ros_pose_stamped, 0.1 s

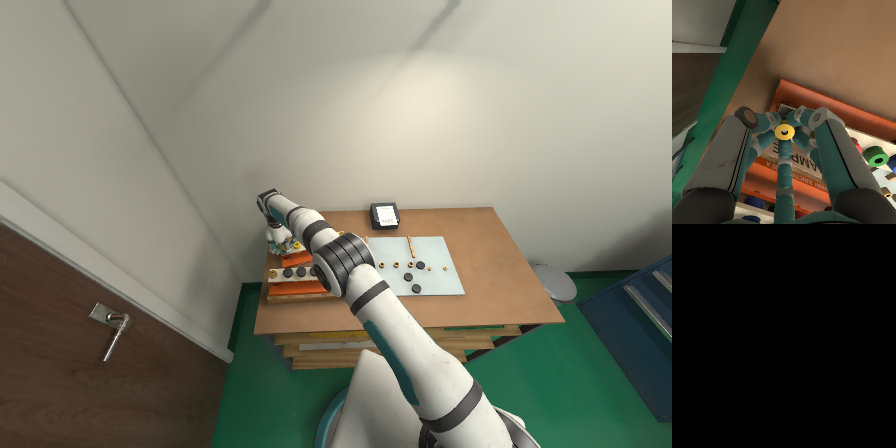R 444 627 945, 0 0 -100, 10 -99 0, 24, tips 0 -20 147, 19 -7 147, 9 18 147, -10 17 147, -19 -5 146. Base. Camera 14 221 1738, 60 25 -76, 39 -92 0
pose: {position: {x: 0.4440, y: 0.6275, z: 0.9446}, orientation: {x: -0.999, y: -0.051, z: 0.001, w: 0.002}}
gripper: {position: 0.0239}
thumb: {thumb_x: 0.0000, thumb_y: -0.0198, thumb_z: 0.1473}
index: {index_x: 0.0191, index_y: -0.0069, index_z: 0.1473}
middle: {middle_x: 0.0093, middle_y: 0.0181, middle_z: 0.1470}
ring: {ring_x: -0.0105, ring_y: 0.0167, ring_z: 0.1475}
little: {little_x: -0.0190, little_y: -0.0050, little_z: 0.1465}
base: {forward: 0.0000, left: 0.0000, turn_left: 0.000}

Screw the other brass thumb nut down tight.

pose: {position: {x: 0.4442, y: 0.6274, z: 0.9523}, orientation: {x: -0.999, y: -0.051, z: 0.001, w: 0.002}}
gripper: {position: 0.0310}
thumb: {thumb_x: 0.0000, thumb_y: -0.0254, thumb_z: 0.1463}
index: {index_x: 0.0242, index_y: -0.0085, index_z: 0.1463}
middle: {middle_x: 0.0128, middle_y: 0.0215, middle_z: 0.1460}
ring: {ring_x: -0.0139, ring_y: 0.0207, ring_z: 0.1464}
little: {little_x: -0.0240, little_y: -0.0070, little_z: 0.1459}
